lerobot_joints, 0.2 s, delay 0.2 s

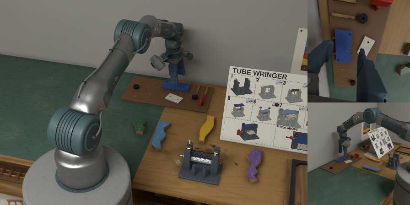R joints -6 68 52 -4 62 -87, 755 66 84, -4 -6 -100, -100 -8 5, 65. Torso joints 265. Base. Camera -662 -732 1238, 66 43 -62, 52 -85 -3
{"j1.pos": -6.3, "j2.pos": 67.7, "j3.pos": 52.4, "j4.pos": -3.7, "j5.pos": 62.4, "j6.pos": -86.7, "grip.pos": 72, "t1.pos": 264.7, "forward.pos": 0.0, "left.pos": 0.0, "turn_left.pos": 0.0}

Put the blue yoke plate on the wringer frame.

{"j1.pos": -6.3, "j2.pos": 72.0, "j3.pos": 46.9, "j4.pos": -0.6, "j5.pos": 62.5, "j6.pos": -98.4, "grip.pos": 72, "t1.pos": 264.8, "forward.pos": 0.0, "left.pos": 0.0, "turn_left.pos": 0.0}
